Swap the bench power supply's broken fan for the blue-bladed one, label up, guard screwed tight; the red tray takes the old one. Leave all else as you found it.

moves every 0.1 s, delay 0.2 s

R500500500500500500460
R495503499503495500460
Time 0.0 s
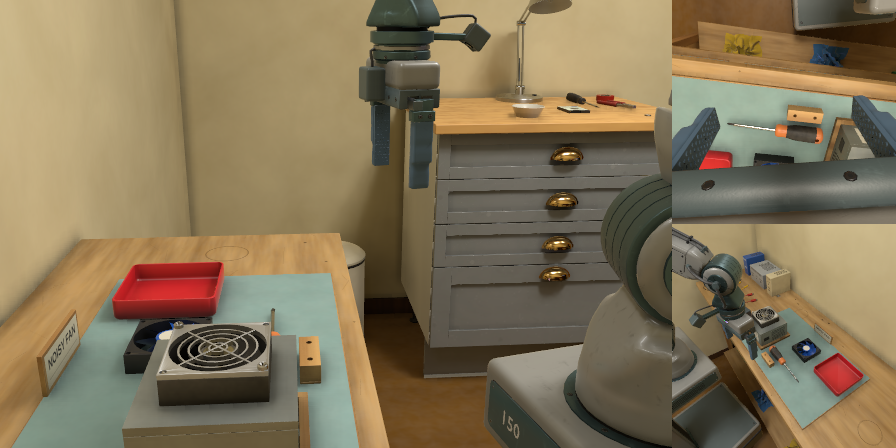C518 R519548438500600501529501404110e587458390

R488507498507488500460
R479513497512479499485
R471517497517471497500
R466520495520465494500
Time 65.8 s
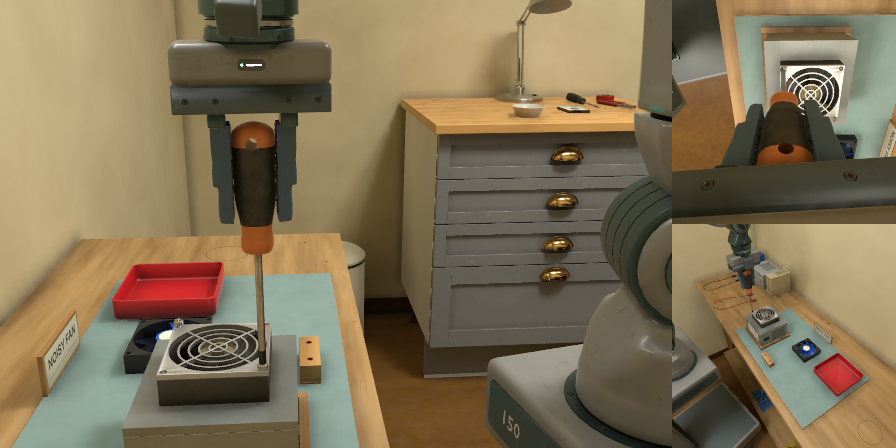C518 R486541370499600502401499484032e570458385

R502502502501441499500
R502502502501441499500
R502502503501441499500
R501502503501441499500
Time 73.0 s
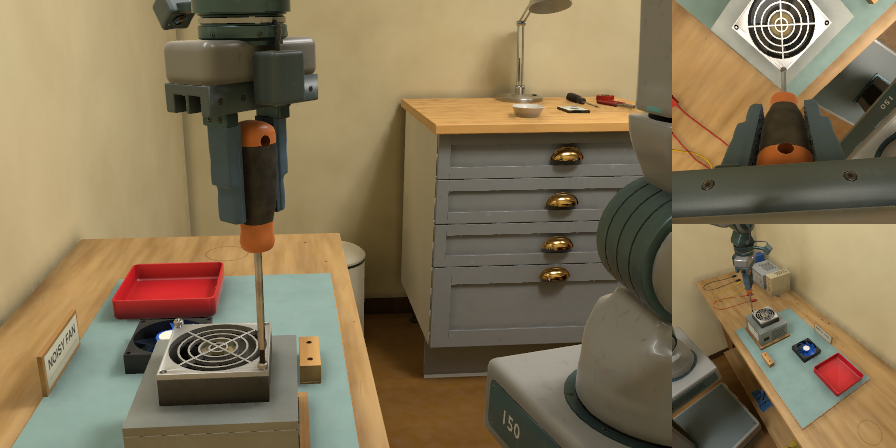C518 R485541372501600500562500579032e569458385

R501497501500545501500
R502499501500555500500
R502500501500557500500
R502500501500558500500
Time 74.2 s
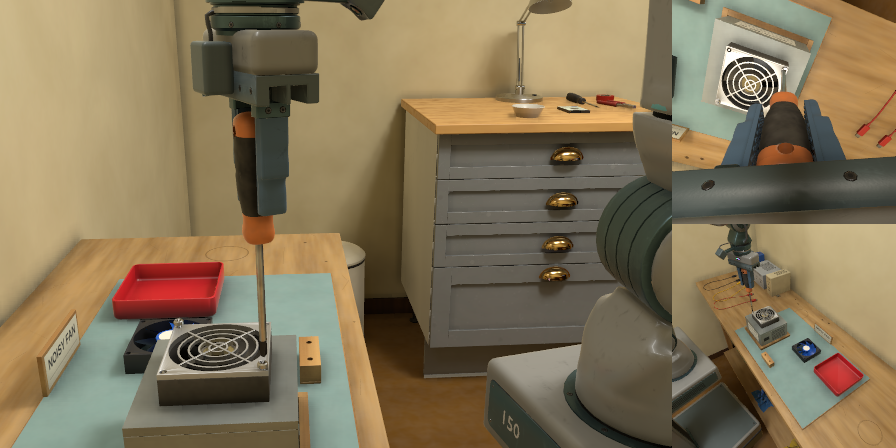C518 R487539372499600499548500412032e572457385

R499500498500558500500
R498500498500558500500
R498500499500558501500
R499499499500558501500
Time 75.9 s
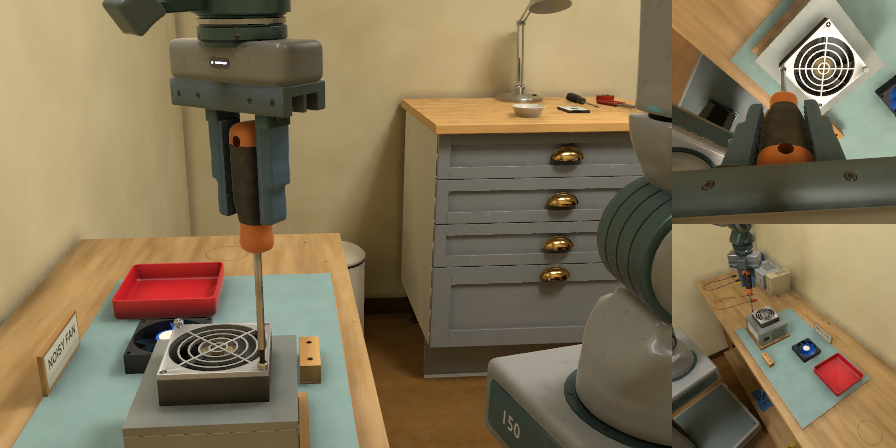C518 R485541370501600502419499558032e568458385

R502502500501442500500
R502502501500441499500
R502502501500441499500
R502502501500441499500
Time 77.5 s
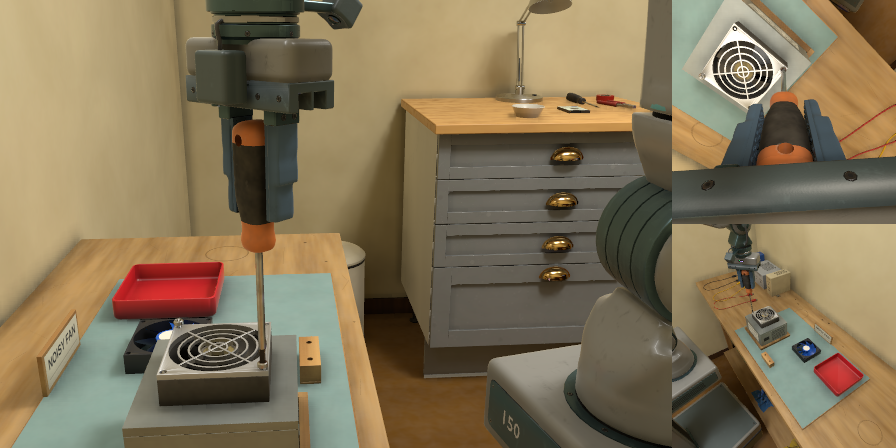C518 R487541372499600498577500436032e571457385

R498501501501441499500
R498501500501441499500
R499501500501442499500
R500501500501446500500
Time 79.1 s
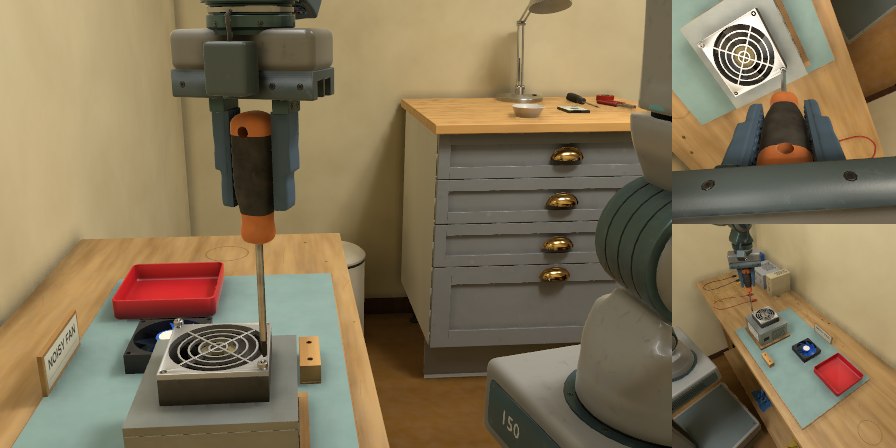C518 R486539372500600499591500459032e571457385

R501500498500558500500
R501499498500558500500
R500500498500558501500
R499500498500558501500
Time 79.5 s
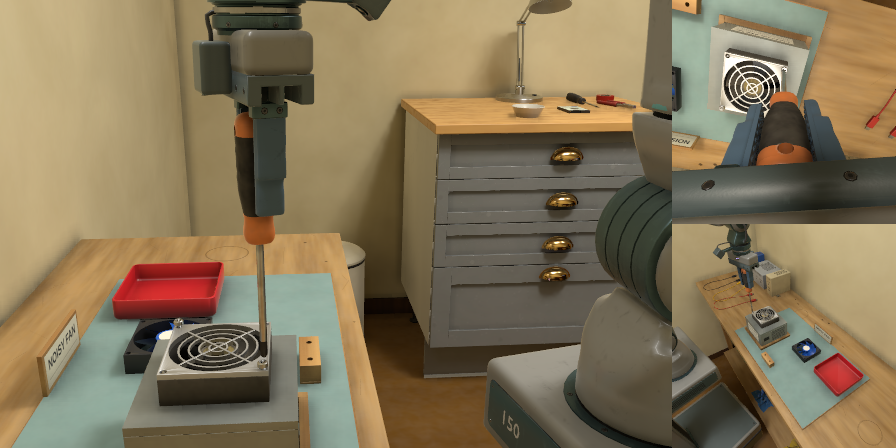C518 R487539372499600499538500408032e572457385

R499500498500558500500
R498500498500557500500
R498500499500557500500
R498499499500558501500
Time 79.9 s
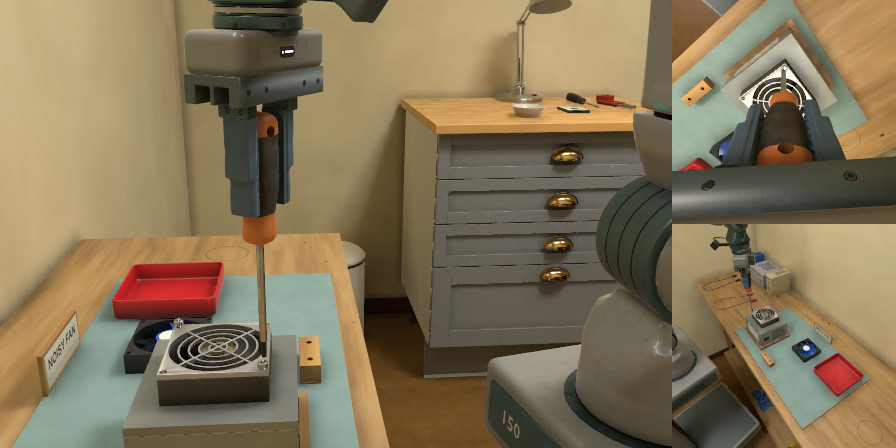C518 R487539371498600501445500417032e572457385

R498499500500558501500
R498499500500558501500
R498500501500558500500
R498501501500554500500
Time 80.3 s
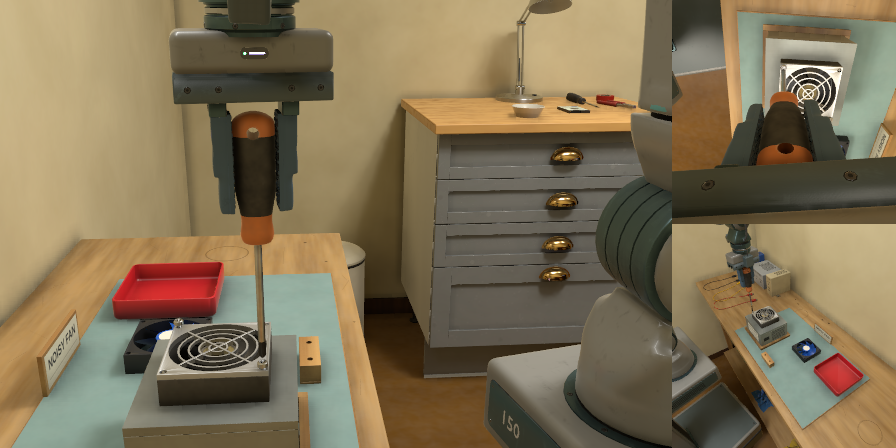C518 R486539370499600502403499478032e571458385

R499504500500534500500
R500506500
R500505500
R500502501501500500500
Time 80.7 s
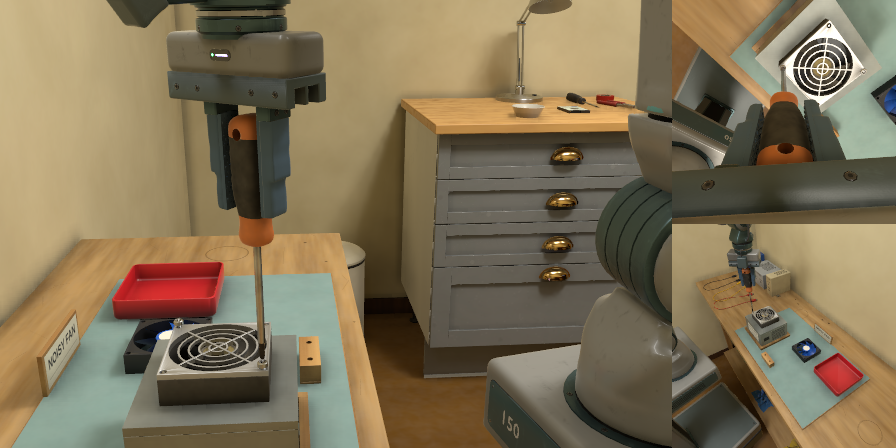C518 R485539370501600502416499555032e569458385

hold
hold
R501502500500476500500
R502502500500452500500
R502502500500442500500
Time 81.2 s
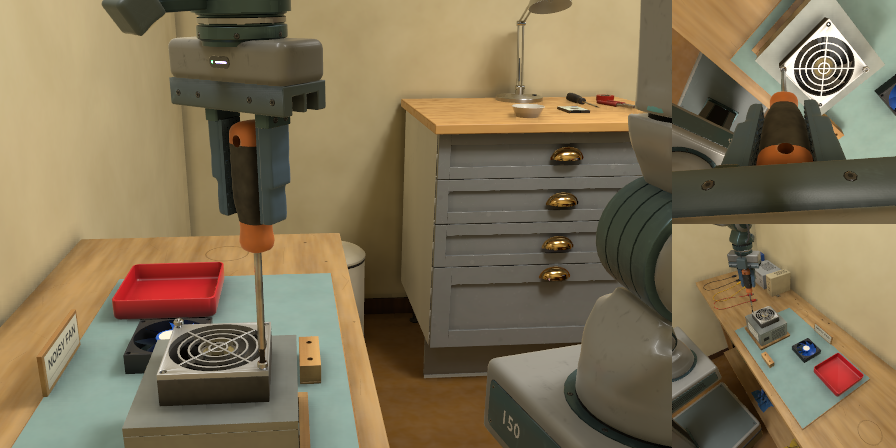C518 R485541370501600502419499558032e569458385

R502502500500441499500
R502502500501441499500
R502502501501441499500
R502502502500441499500
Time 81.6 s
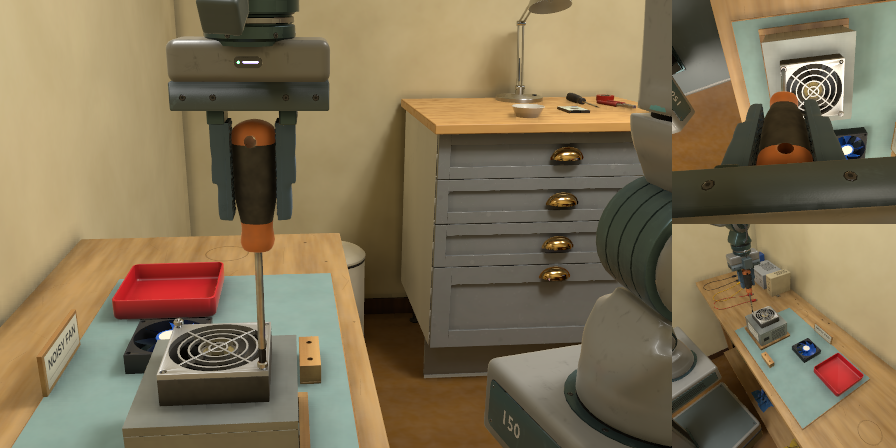C518 R486541370499600502401499484032e570458385

R502502502500441499500
R502502502501441499500
R502502502501441499500
R501502503500442499500
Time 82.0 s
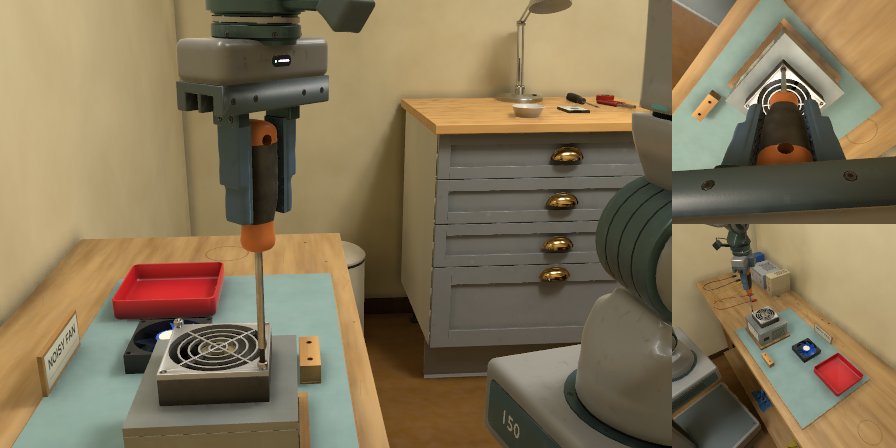C518 R487541371498600501439499421032e572457385

R501502503500442499500
R500502502501441499500
R500501502501441499500
R499501502501441499500
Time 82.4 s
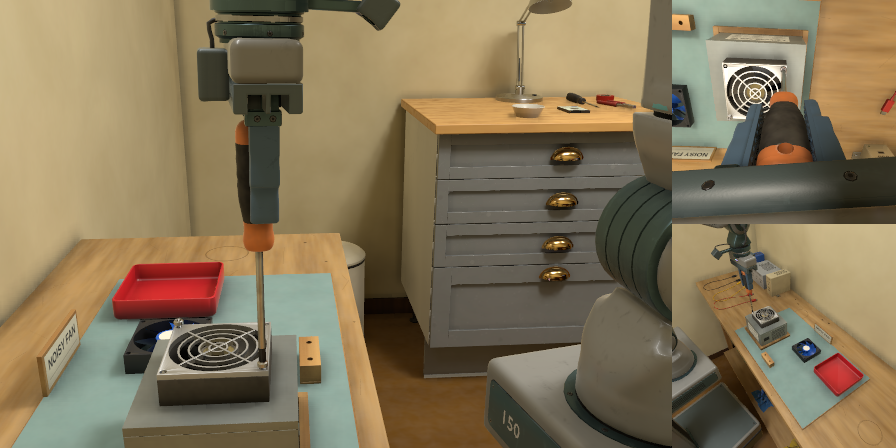C518 R487540371497600499521499402032e572457386

R499502502501441499500
R499501501501441499500
R499501501501441499500
R499501500501441499500
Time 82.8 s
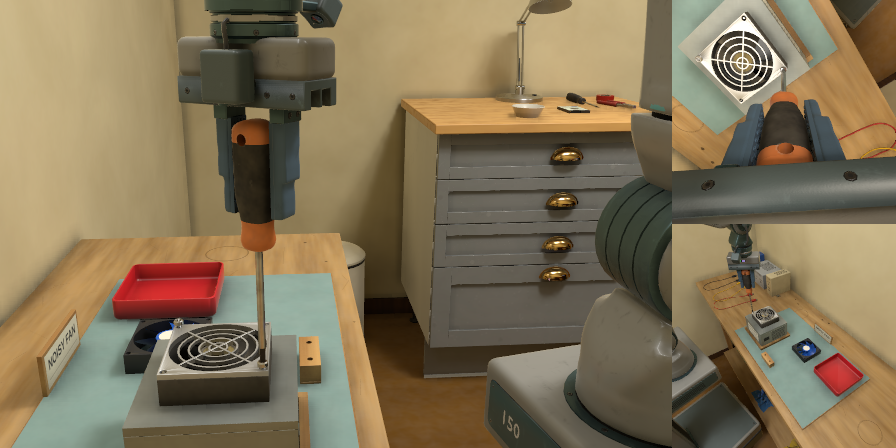C518 R486540372499600498588500453032e571457386

R499501500501442499500
R499501500501442499500
R499501500500446499500
R500498500500466499500
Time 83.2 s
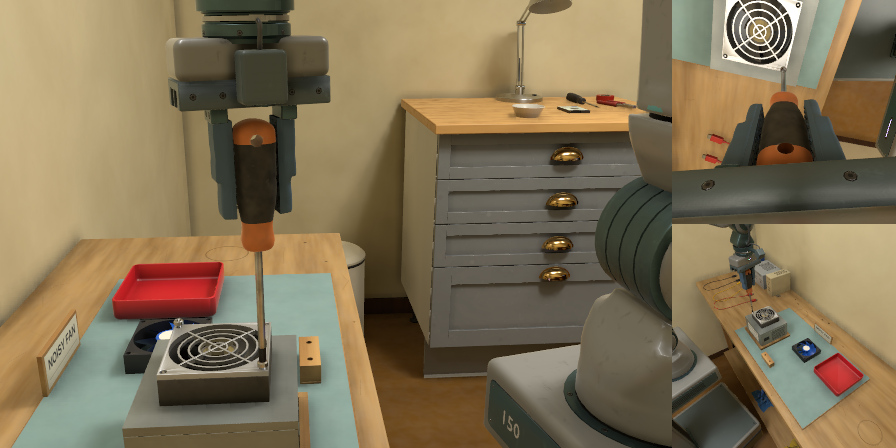C518 R486540372501600499592500538032e569458385

R500494500501491499500
R501494501501521500500
R501498501500545500500
R502500502500556500500
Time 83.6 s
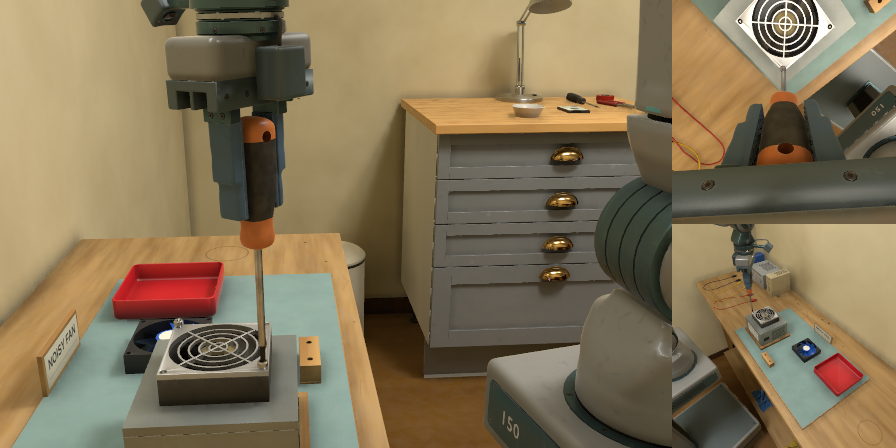C518 R485539372502600500554499584032e569458385

R502500501500558500500
R502499500500558501500
R502499500500558501500
R502500500500557500500
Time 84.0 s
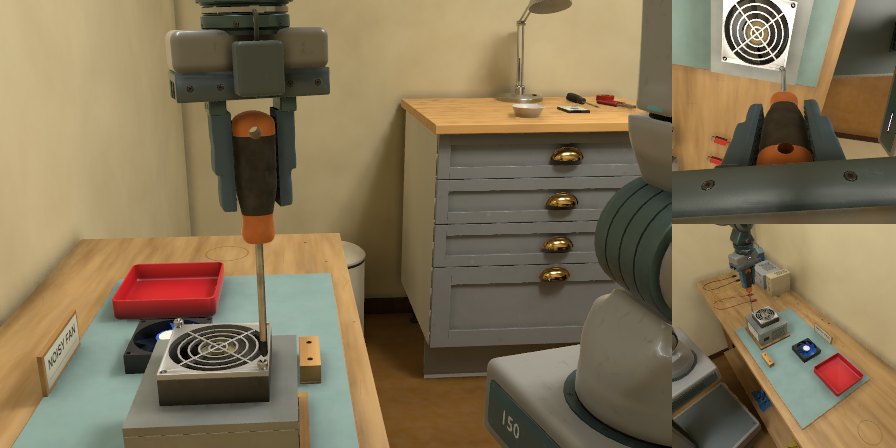C518 R486539372502600499594499534032e570458385

R502500499500557500500
R501500499500558500500
R501499499500558500500
R501500498500558500500
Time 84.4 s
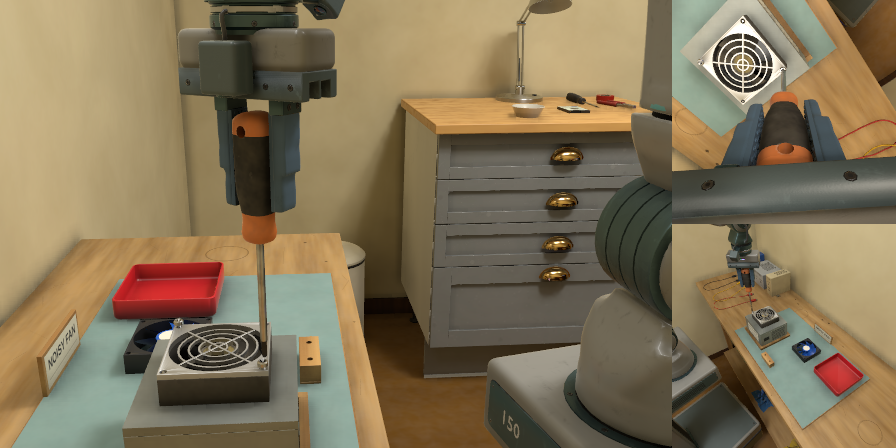C518 R487539372499600499581500441032e572457386

R501500498500558500500
R500500498500558500500
R499500498500557500500
R499500498500557500500
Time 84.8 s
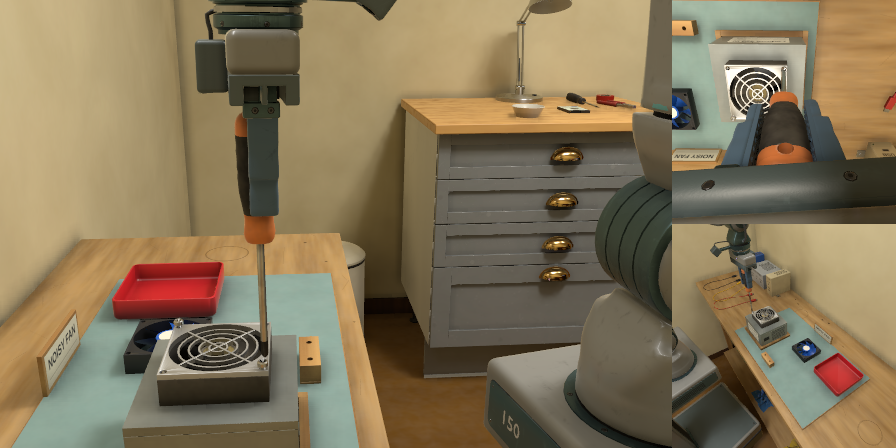C518 R487539371498600500507500400032e573457386

R499499498500558501500
R498499499500558501500
R498500499500558500500
R498500500500558500500
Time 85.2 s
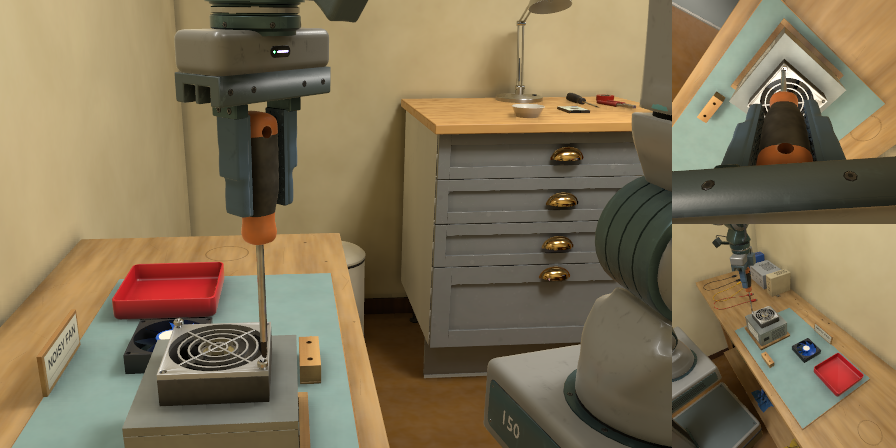C518 R487539371498600501436500423032e572457385

R498499500501558500500
R498499501500558501500
R497501501500554501500
R499504501500533500500
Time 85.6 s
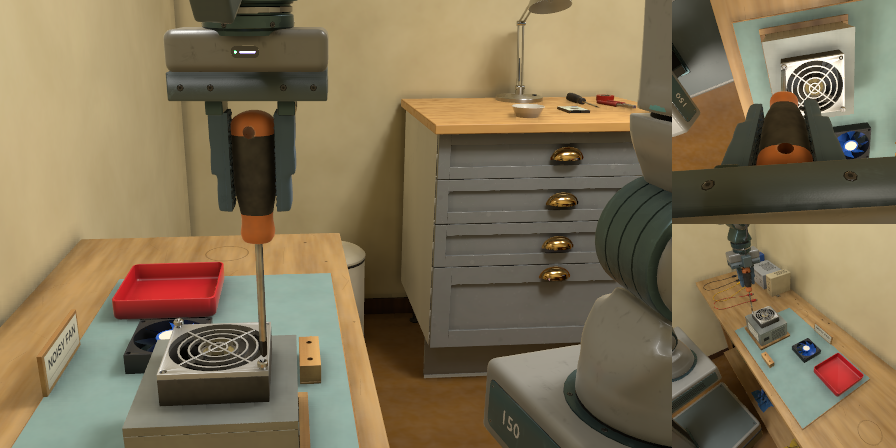C518 R486539370499600502400499499032e570458385

R500507500500512500500
hold
hold
hold
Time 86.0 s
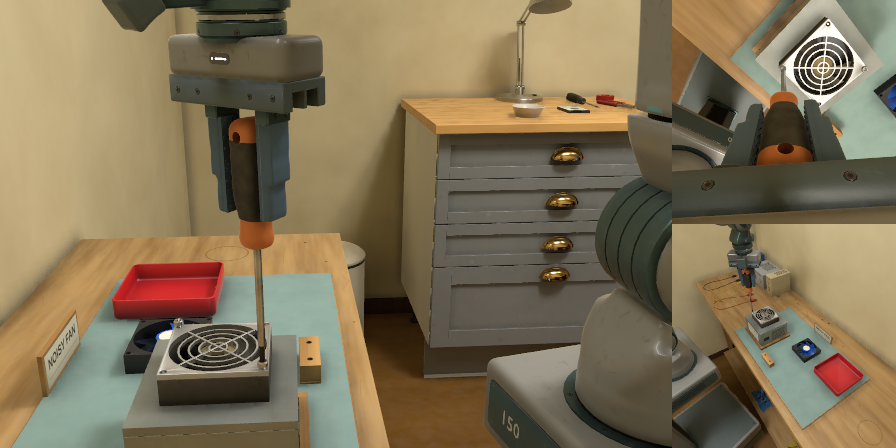C518 R485540370501600502418499558032e569458385

R500501500501476500500
R501501499501453500500
R502501500501445500500
R502501500500444499500
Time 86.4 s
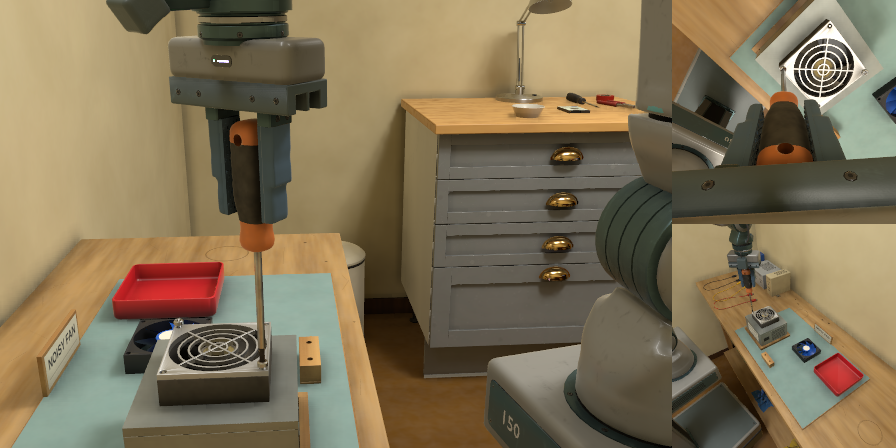C518 R485540370500600502412499547032e569458385

R502501501500443499500
R502501501500443499500
R502501501500444499500
R502501501501444499500
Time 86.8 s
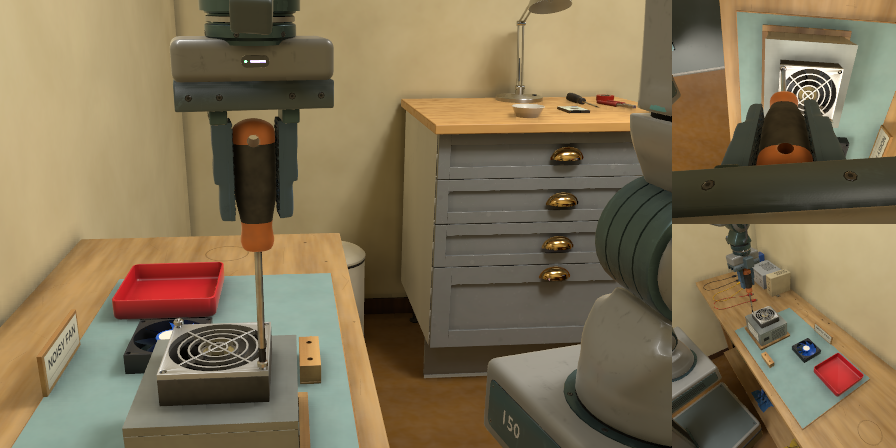C518 R486540370499600502403499477032e571457385

R502501502501444499500
R502501502500444499500
R501501503500444499500
R501501502501444499500
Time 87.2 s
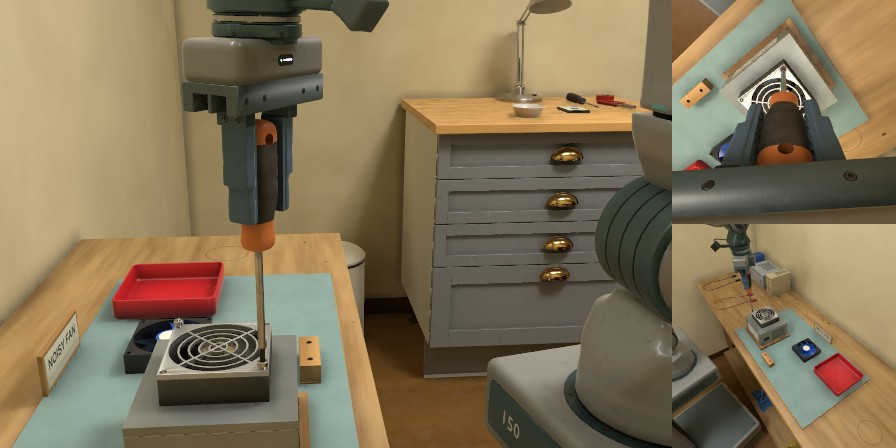C518 R487540371497600501462500408032e572457385

R500501502501444499500
R500501502501444499500
R499501502501444499500
R499501502501444499500
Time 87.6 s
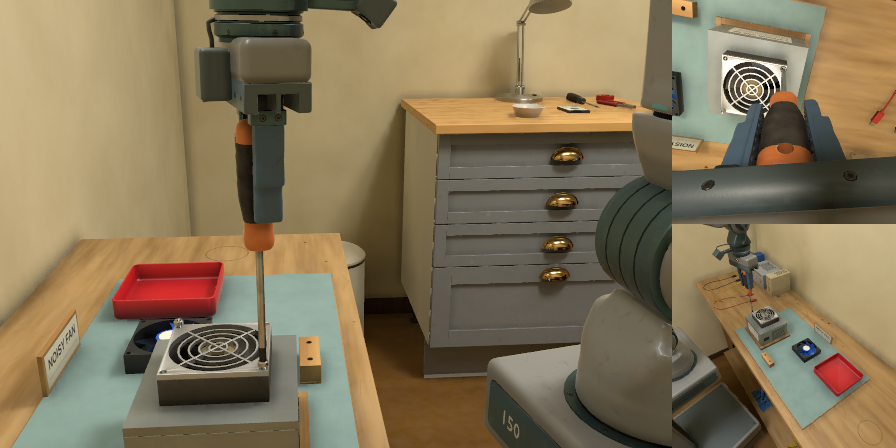C518 R487540371498600499543500410032e572457386

R499501502500444499500
R499501502500444499500
R499501501501444499500
R499501500501446499500
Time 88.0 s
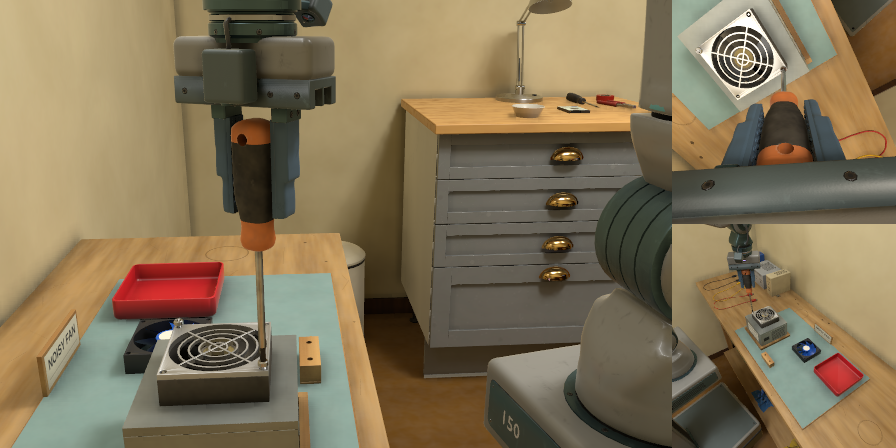C518 R486540372499600498592500462032e571457386

R499501500501455499500
R499501500501465500500
R500501500501470500500
R499501500501470499500
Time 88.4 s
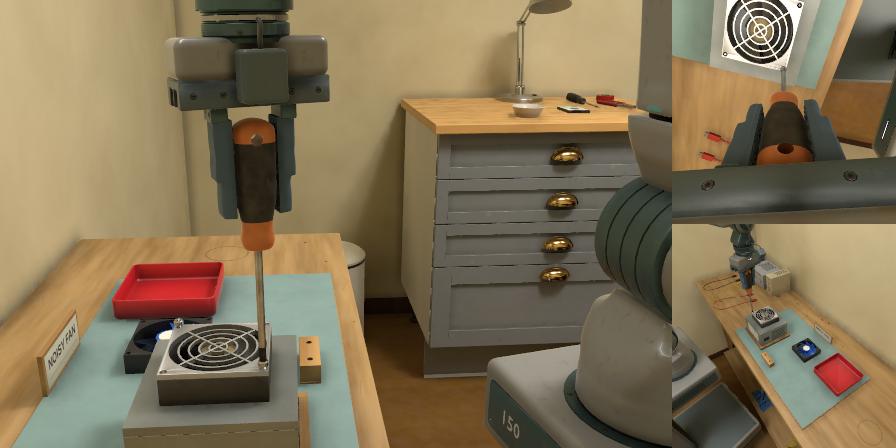C518 R486540372501600499588499547032e569458385

R499501500501470499500
R500500500500473500500
R500497500500484500500
R500493500501494500500
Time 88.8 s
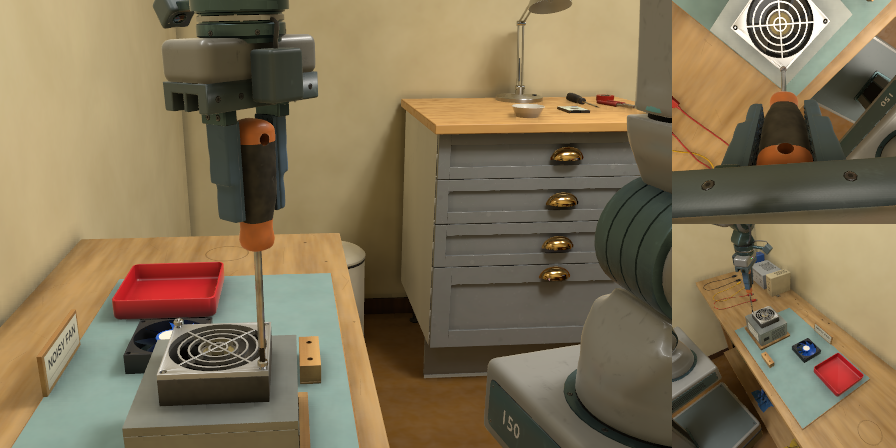C518 R485540372502600500563499578032e568458385

R500490500
R501489502500503500500
R502493511500514500500
R504497521500527499500
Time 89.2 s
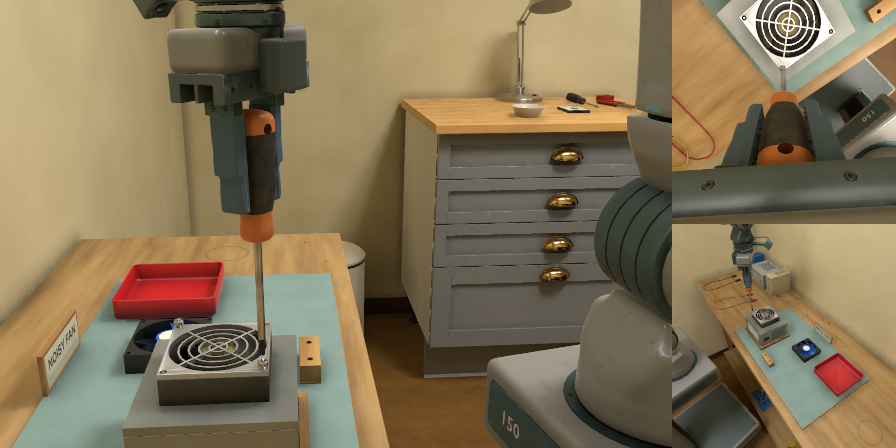C518 R485538372502600501546498589032e569458385

R506498531500539499500
R507498537501548500500
R508498539501552500500
R508498539501552500500
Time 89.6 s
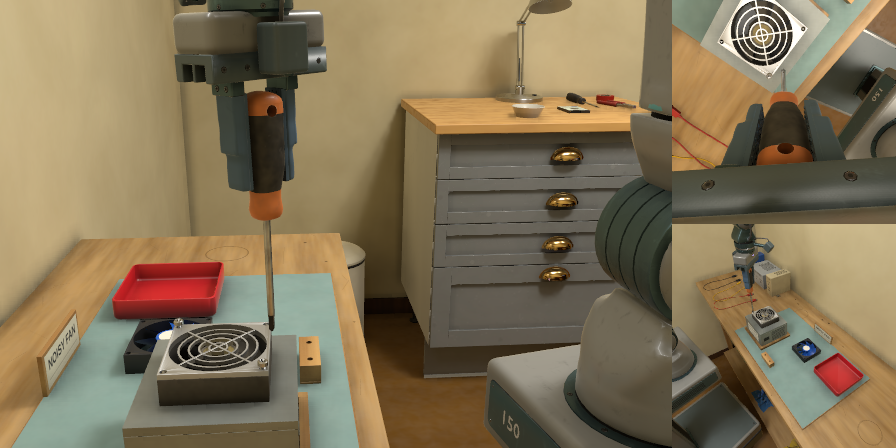C518 R487536380503600500575498566032e571457386

R508499539501552500500
R508500538502552500500
R508504535502552500500
R507510533502552500500
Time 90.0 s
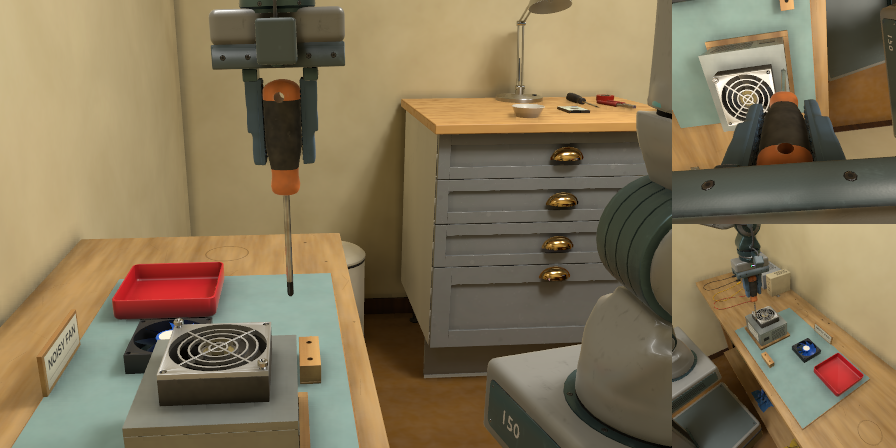C518 R490535397502600499600498493032e575457388

R506520529502552500500
R504529524502551501500
R503537515502545501500
R502541507501537500500
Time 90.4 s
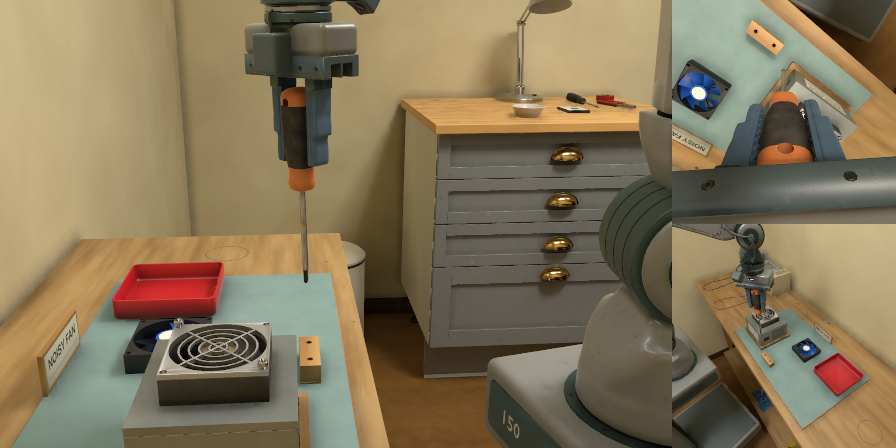C518 R493540412501600500565499424032e574457389

R500536502501527500500
R500526501501517500500
R501513500501508500500
hold
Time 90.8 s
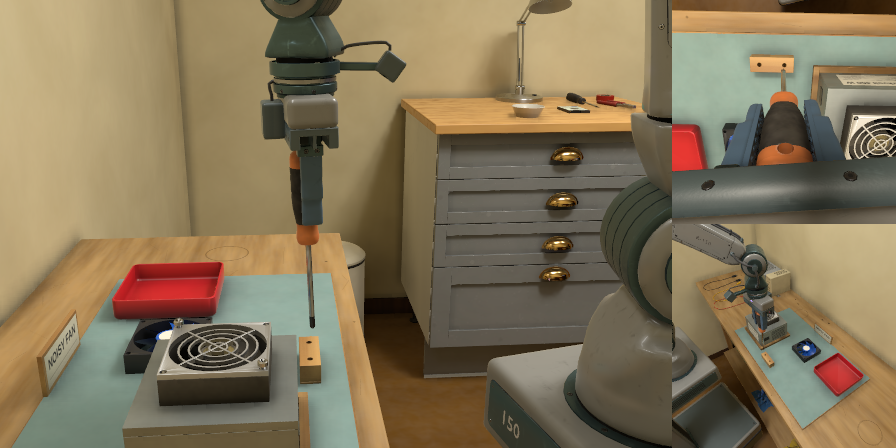C518 R494557416501600502514501401032e568458390

hold
hold
R499501500
R499503499499500501500
R499505499
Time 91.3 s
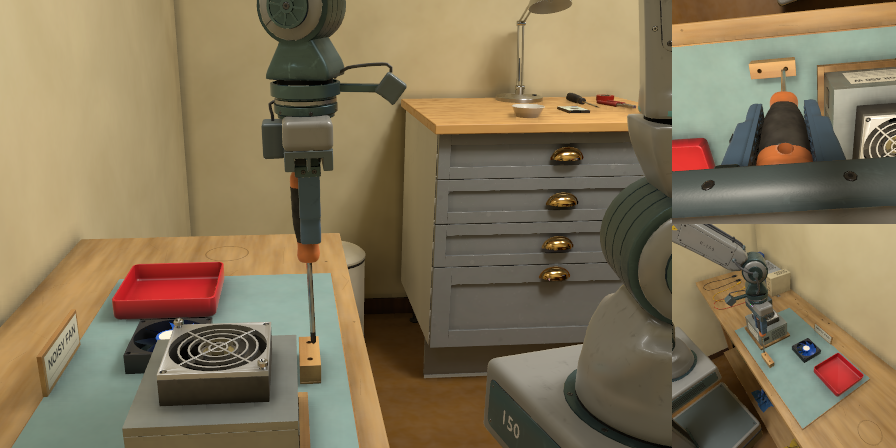C518 R494560416502600502507502400032e566458390

R499505500
R498505499
R498506499
R499506499
